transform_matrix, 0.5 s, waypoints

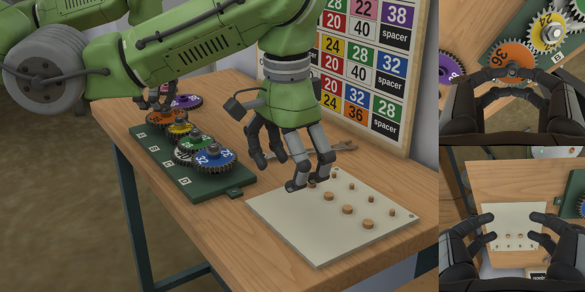R 432 -389 106, 0 0 -100, 0 100 0, 55, tips 19 -35 135, 18 35 135, -18 35 135, -18 -35 135. L 404 52 62, 0 0 -100, -72 -69 0, 13, tips 19 15 130, 18 -14 130, -18 -6 130, -18 6 129. Base. Camera 92 -864 466, 39 79 -47, 88 -47 -7
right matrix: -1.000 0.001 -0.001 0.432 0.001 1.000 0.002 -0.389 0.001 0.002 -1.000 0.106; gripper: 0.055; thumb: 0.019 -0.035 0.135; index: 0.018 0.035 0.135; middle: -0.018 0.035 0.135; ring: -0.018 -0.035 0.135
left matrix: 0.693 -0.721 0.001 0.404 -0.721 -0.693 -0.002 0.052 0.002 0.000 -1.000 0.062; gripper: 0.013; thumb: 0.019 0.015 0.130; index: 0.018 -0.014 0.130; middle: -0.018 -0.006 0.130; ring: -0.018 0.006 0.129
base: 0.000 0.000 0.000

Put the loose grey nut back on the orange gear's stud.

right matrix: -1.000 0.001 0.000 0.431 0.001 1.000 0.002 -0.389 0.000 0.002 -1.000 0.106; middle: -0.018 0.035 0.136
left matrix: 0.720 -0.694 -0.001 0.404 -0.694 -0.720 -0.001 0.052 0.000 0.001 -1.000 0.063; gripper: 0.014; thumb: 0.019 0.016 0.131; index: 0.018 -0.015 0.130; middle: -0.018 -0.007 0.130; ring: -0.018 0.007 0.129
